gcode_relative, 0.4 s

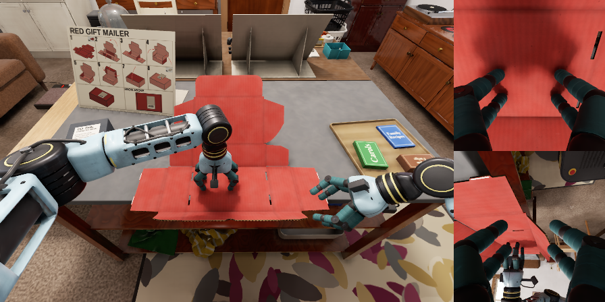R 360 -231 844, 13 62 -77, -99 16 -4, 51, tips 19 -35 132, 19 33 132, -19 33 131, -19 -33 131. L 462 29 797, 0 0 -100, 0 100 0, 61, tips 19 39 131, 19 -39 132, -19 -39 132, -19 39 131. Base. Head 0 49. Camera 128 -1 1311, 66 0 -75, 0 -100 0

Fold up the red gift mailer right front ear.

T1 G91 G1 X6.9 Y32.2 Z-20.4 A-3.0 B-4.3 C5.2 S61.7
T2 G91 G1 X0.0 Y0.0 Z0.0 A0.0 B0.0 C0.0 S64.7
